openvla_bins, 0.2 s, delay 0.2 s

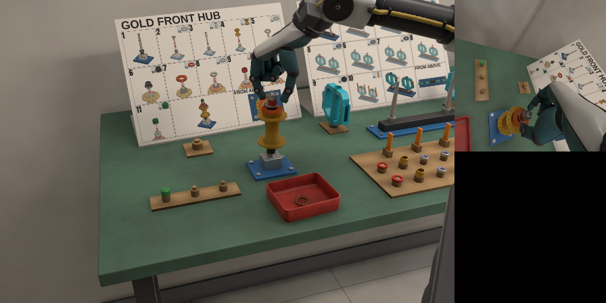R 87 -108 781, 5 86 50, -90 -18 39, 16, tips 15 25 124, 15 69 125, 6 44 71, -10 39 64, -22 40 58. Base. Camera 458, -4 -87 -50

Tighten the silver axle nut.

128 128 128 125 74 97 42 128 128 128 128 128 128 128 128 128 128 128 128 128 128 128 128 128 128
